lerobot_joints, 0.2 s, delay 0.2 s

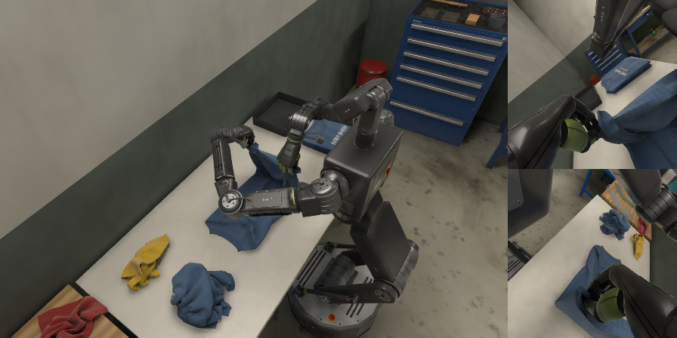R joints 74 11 -65 124 80 -96 17, 273 39 227, 1 -26 -96, 3 96 -26, 4, tips 16 40 122, 21 58 124, 4 60 125, -12 56 122, -28 58 109. L joints 73 33 -59 85 109 -71 -45, 506 42 249, 0 -26 -97, -1 97 -26, 2, tips 16 -41 123, 21 -59 125, 4 -58 124, -12 -54 122, -28 -56 109. Torso joints 437. Base. Camera -245 898 1294, 45 -52 -73, -80 -60 -6
{"right_j1.pos": 73.7, "right_j2.pos": 11.5, "right_j3.pos": -65.5, "right_j4.pos": 123.9, "right_j5.pos": 79.6, "right_j6.pos": -96.0, "right_j7.pos": 17.1, "right_grip.pos": 4, "right_thumb_x.pos": 16.3, "right_thumb_y.pos": 40.4, "right_thumb_z.pos": 122.3, "right_index_x.pos": 20.9, "right_index_y.pos": 58.5, "right_index_z.pos": 124.2, "right_middle_x.pos": 3.7, "right_middle_y.pos": 60.1, "right_middle_z.pos": 124.9, "right_ring_x.pos": -12.3, "right_ring_y.pos": 56.3, "right_ring_z.pos": 121.8, "right_little_x.pos": -27.8, "right_little_y.pos": 58.0, "right_little_z.pos": 109.4, "left_j1.pos": 72.5, "left_j2.pos": 33.0, "left_j3.pos": -59.2, "left_j4.pos": 84.6, "left_j5.pos": 108.8, "left_j6.pos": -70.7, "left_j7.pos": -45.1, "left_grip.pos": 2, "left_thumb_x.pos": 15.7, "left_thumb_y.pos": -41.3, "left_thumb_z.pos": 122.6, "left_index_x.pos": 20.8, "left_index_y.pos": -58.8, "left_index_z.pos": 124.8, "left_middle_x.pos": 3.6, "left_middle_y.pos": -57.8, "left_middle_z.pos": 124.4, "left_ring_x.pos": -12.3, "left_ring_y.pos": -54.4, "left_ring_z.pos": 121.7, "left_little_x.pos": -27.9, "left_little_y.pos": -56.4, "left_little_z.pos": 109.4, "t1.pos": 436.9, "forward.pos": 0.0, "left.pos": 0.0, "turn_left.pos": 0.0}

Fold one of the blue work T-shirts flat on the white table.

{"right_j1.pos": 73.5, "right_j2.pos": 12.4, "right_j3.pos": -65.1, "right_j4.pos": 124.6, "right_j5.pos": 79.9, "right_j6.pos": -95.9, "right_j7.pos": 16.9, "right_grip.pos": 0, "right_thumb_x.pos": 16.4, "right_thumb_y.pos": 45.0, "right_thumb_z.pos": 120.8, "right_index_x.pos": 20.5, "right_index_y.pos": 55.0, "right_index_z.pos": 122.9, "right_middle_x.pos": 3.9, "right_middle_y.pos": 58.2, "right_middle_z.pos": 123.5, "right_ring_x.pos": -12.3, "right_ring_y.pos": 55.9, "right_ring_z.pos": 121.7, "right_little_x.pos": -27.7, "right_little_y.pos": 58.0, "right_little_z.pos": 109.5, "left_j1.pos": 72.8, "left_j2.pos": 32.3, "left_j3.pos": -59.5, "left_j4.pos": 84.4, "left_j5.pos": 108.4, "left_j6.pos": -70.5, "left_j7.pos": -44.5, "left_grip.pos": 0, "left_thumb_x.pos": 15.8, "left_thumb_y.pos": -46.9, "left_thumb_z.pos": 120.6, "left_index_x.pos": 21.0, "left_index_y.pos": -54.8, "left_index_z.pos": 123.0, "left_middle_x.pos": 3.7, "left_middle_y.pos": -55.6, "left_middle_z.pos": 123.5, "left_ring_x.pos": -12.3, "left_ring_y.pos": -54.3, "left_ring_z.pos": 121.7, "left_little_x.pos": -27.7, "left_little_y.pos": -57.1, "left_little_z.pos": 109.4, "t1.pos": 436.9, "forward.pos": -0.8, "left.pos": 86.7, "turn_left.pos": -0.1}
